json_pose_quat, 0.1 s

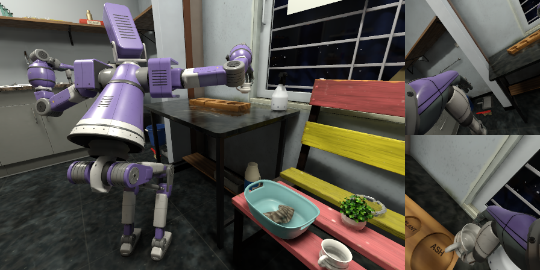R 460 -579 453, 0 0 -100, 87 -50 0, 57, tips 16 10 125, 22 82 125, 4 82 126, -13 76 122. L 319 465 503, 31 -15 -94, -85 40 -35, 88, tips 15 5 125, 21 -98 126, 4 -98 125, -12 -99 122. Base. Camera -773 -496 551, 93 15 -33, 15 -99 -3
{"right": {"position": [0.460, -0.579, 0.453], "rotation": [0.000, 0.865, 0.501, 0.001], "gripper": 0.057, "thumb": [0.016, 0.010, 0.125], "index": [0.022, 0.082, 0.125], "middle": [0.004, 0.082, 0.126], "ring": [-0.013, 0.076, 0.122]}, "left": {"position": [0.319, 0.465, 0.503], "rotation": [0.093, -0.529, 0.830, -0.149], "gripper": 0.088, "thumb": [0.015, 0.005, 0.125], "index": [0.021, -0.098, 0.126], "middle": [0.004, -0.098, 0.125], "ring": [-0.012, -0.099, 0.122]}, "base": [0.000, 0.000, 0.000]}

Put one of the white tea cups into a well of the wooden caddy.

{"right": {"position": [0.478, -0.551, 0.457], "rotation": [0.000, 0.852, 0.523, 0.001], "gripper": 0.042, "thumb": [0.016, 0.025, 0.124], "index": [0.021, 0.074, 0.125], "middle": [0.004, 0.076, 0.125]}, "left": {"position": [0.318, 0.465, 0.503], "gripper": 0.089, "middle": [0.004, -0.099, 0.125]}}
